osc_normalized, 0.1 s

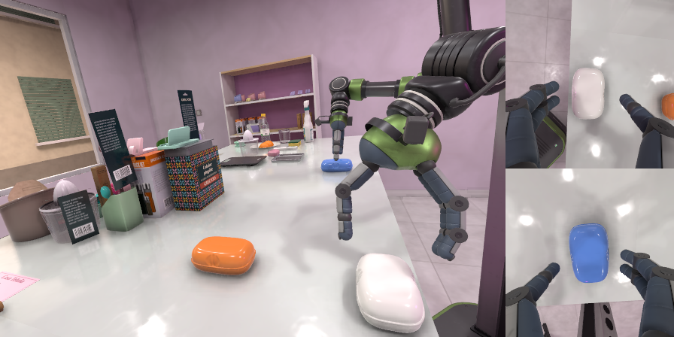R 284 -430 66, 6 -6 -100, -70 -71 0, 89, tips 0 -53 145, 12 52 147, -12 52 147. L 668 89 91, 37 22 -90, 66 -74 9, 88, tips 0 53 146, 12 -52 146, -12 -52 146. Camera 923 284 264, -37 -90 -23, -90 41 -12

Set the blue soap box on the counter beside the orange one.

[0.000, 0.000, -0.052, 0.000, 0.000, 0.000, -0.40, 0.000, 0.000, 0.000, 0.000, 0.000, 0.000, 0.000, 0.000, 0.000, 0.000, 0.000, 0.000, 0.000, 0.000, 0.000, -0.40, 0.000, 0.000, 0.000, 0.000, 0.000, 0.000, 0.000, 0.000, 0.000]
